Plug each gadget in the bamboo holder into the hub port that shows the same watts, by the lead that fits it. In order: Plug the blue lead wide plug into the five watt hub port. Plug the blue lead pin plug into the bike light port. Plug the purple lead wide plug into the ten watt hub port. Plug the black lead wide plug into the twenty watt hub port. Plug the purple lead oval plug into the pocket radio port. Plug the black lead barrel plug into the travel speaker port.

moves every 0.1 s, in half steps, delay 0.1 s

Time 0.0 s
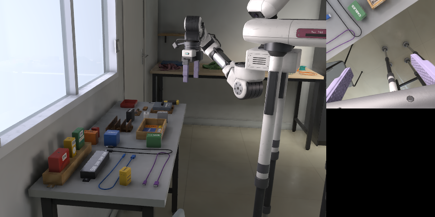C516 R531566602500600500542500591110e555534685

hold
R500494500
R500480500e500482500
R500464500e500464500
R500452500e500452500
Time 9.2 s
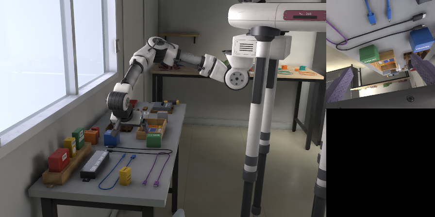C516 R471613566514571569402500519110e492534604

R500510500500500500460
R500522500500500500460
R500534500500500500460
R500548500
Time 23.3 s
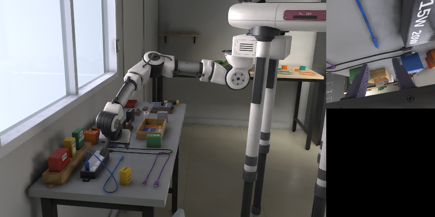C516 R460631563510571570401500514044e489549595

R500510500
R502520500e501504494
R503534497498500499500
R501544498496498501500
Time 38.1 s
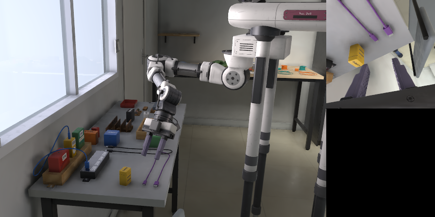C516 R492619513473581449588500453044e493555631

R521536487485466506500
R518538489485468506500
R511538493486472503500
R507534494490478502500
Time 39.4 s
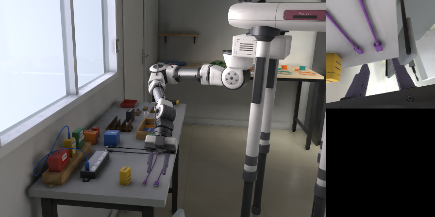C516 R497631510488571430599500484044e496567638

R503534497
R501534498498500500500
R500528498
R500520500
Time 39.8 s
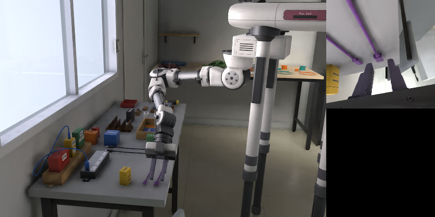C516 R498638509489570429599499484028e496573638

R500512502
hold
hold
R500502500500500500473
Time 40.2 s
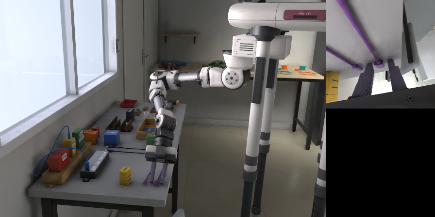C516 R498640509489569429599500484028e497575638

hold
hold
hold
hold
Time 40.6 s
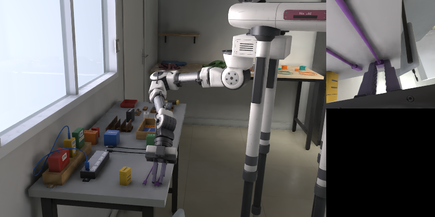C516 R498640509489569429599499484015e497576639

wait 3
R498494500
R498486500502502500500
R498472500504506499500
R498464500506510499500
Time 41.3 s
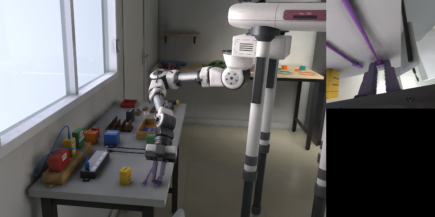C516 R498639509488570430598499483015e496574638

R495460503508518498500
R491462506512526497500
R487466507516532496500
R483470508517534494500
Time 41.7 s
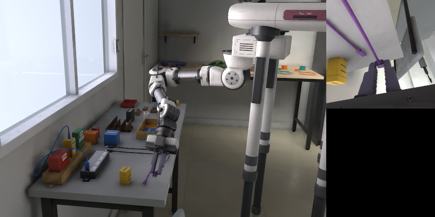C516 R496631510480575437595499469015e495570637

R482472511515536494500
R481474513515536494500
R479476513515536492500
R479478513514534490500
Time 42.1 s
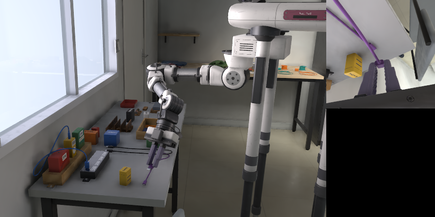C516 R493625513470583453584500446015e492566630

R477480514514534488500
R477482516514534488500
R477484516512534489500
R477484516511534487500
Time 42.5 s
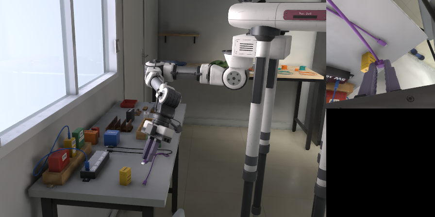C516 R488621516467589469568500427015e490561624

R475484516511534487500
R475484516509534487500
R475486516507534486500
R477488516506534484500
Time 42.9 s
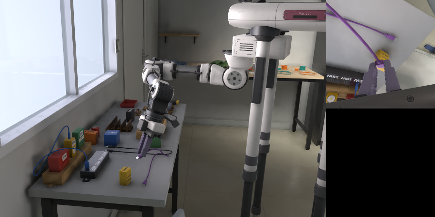C516 R483618519470594483548500412015e489558619

R477490516506534484500
R475490516506536484500
R475488516506536484500
R477490516504534484500
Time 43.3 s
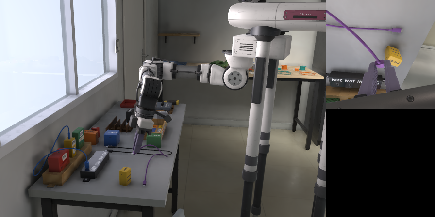C516 R478616523479598495525500403015e489558617

R477490514502534483500e500500498
R477492514500534484500e500500500
R477492514500534484500e500502500
R476492512500534484500e500504500
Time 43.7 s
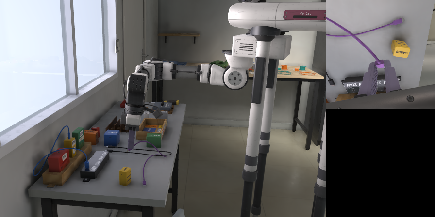C516 R473614526491600500500500400015e489558616

R476492512498534484500e500504498
R476494512498534484500
R474494512496534483500
R474494511494534483500
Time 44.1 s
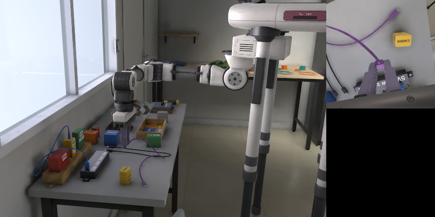C516 R468612528503600500476500403015e489559616

R474494511492536485500
R476496510492536485500
R474496511492534485500e503510514
R474496511490534486500e501508514
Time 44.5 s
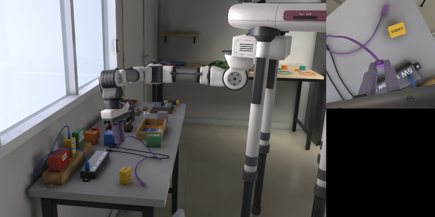C516 R462611530514599492452500412015e489563618

R474498511490534486500e504512517
R473500509488534486500e504518517
R471494507486534487500
R471500509487534489500
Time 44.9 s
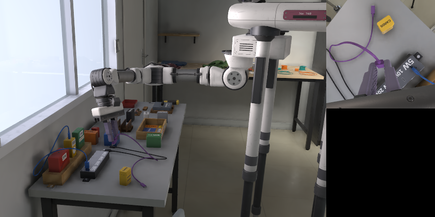C516 R456611532521596480432500427015e490565621

R471498509487534489500
R471500507485534491500
R471500507485534491500
R469502508484534492500e508518525
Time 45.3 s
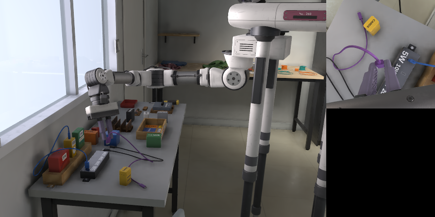C516 R450610534522591466416499446015e491569625

R469502508484536492500
R469504508484536494500
R469506508483534496500
R469508508483534496500
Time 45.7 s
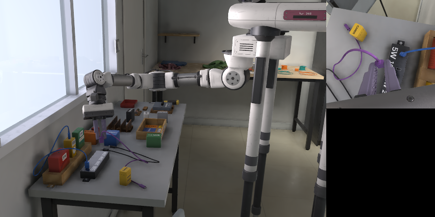C516 R444611535516586451405500469015e493574631

R469510508483534498500
R470512505483534498500e520528532
R474516504482534500500e520532530
R477522506484530500500e521534528
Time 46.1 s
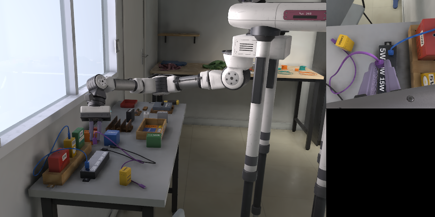C516 R437613537504578438400500493015e497580637

R484526502488524501500e520532522
R490526500490518500500e516526517
R496522499494512499500e513520511
R497514503498506500500
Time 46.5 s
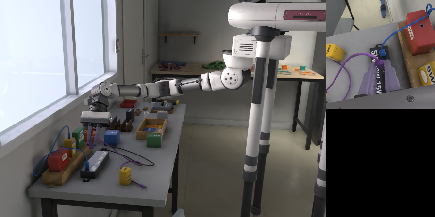C516 R434618537493572431400500509015e501587641

R500508500
hold
hold
hold
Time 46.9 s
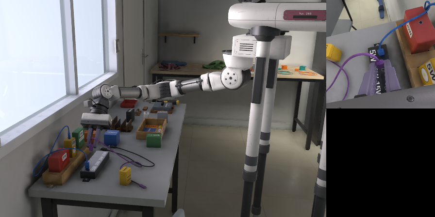C516 R434619537492572431401500511015e502588642

hold
R500506500
R500516500498500499500
R500528500498502499500
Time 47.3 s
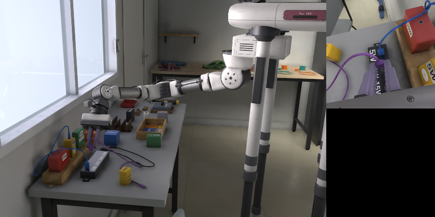C516 R434620537492572431401500511015e502588642

R498534500498502499500
R498530500
R498522500
R500510500500502500500
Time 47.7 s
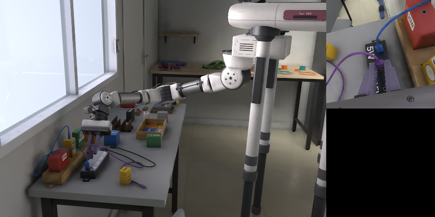C516 R434626537492571430401501511015e503592641

hold
R500500500
hold
hold
R500504500
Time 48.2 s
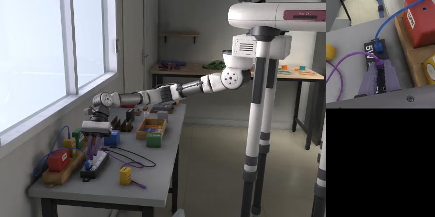C516 R434627537492571430401501512015e503593641

R500508500
R498510500
R498510500
R500510500
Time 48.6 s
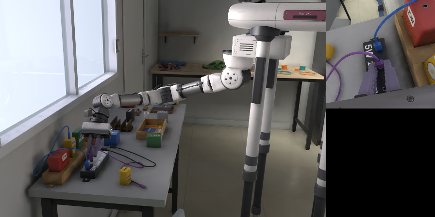C516 R433629537492571430401501512015e503594641

R500512500
R500512500
R500512500
R500514500
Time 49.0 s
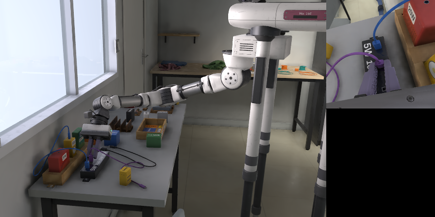C516 R434630537492571430401501512015e504595641

R500518500
R500520500
R500522500
R500522500e497500497
